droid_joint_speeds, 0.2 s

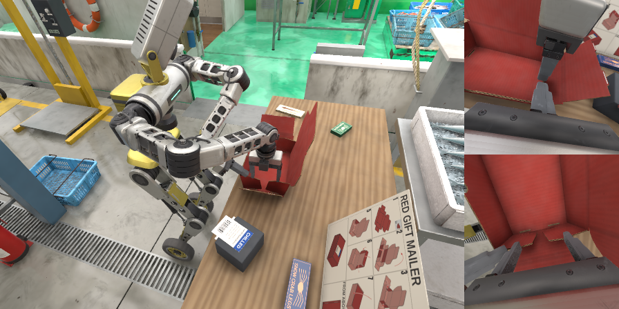R joints 100 28 -109 88 -82 75 -33, 491 -122 94, 2 0 -100, 100 1 2, 85. L joints 97 -18 -116 97 -134 90 127, 412 -124 94, 81 1 -59, 2 -100 0, 0. Torso joints 376. Base. Camera 589 -733 811, -25 67 -70, 96 29 -6

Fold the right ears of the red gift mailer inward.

[0.01, 0.00, 0.00, 0.01, 0.00, 0.00, 0.01, 0.22, 0.03, 0.00, 0.01, 0.03, -0.02, 0.04, 0.02, 1.00, 0.000, 0.000, 0.000, 0.00]
